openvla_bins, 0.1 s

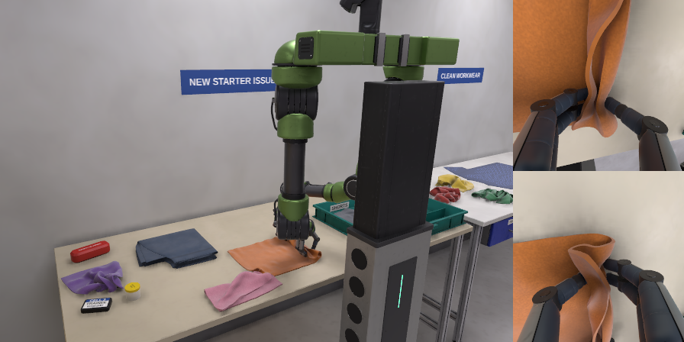R 150 311 1765, 23 88 40, 83 -40 40, 12, tips 0 -14 143, 12 15 145, -12 15 145. L 231 350 1623, 21 90 39, 83 -38 41, 16, tips 0 16 142, 12 -17 145, -12 -17 144. Base. Camera 815, 0 -96 -28

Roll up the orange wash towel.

127 128 127 133 130 122 53 128 128 128 128 128 128 128 128 128 127 128 128 132 130 122 67 128 128 128 128 128 128 128 128 128 128 128 128
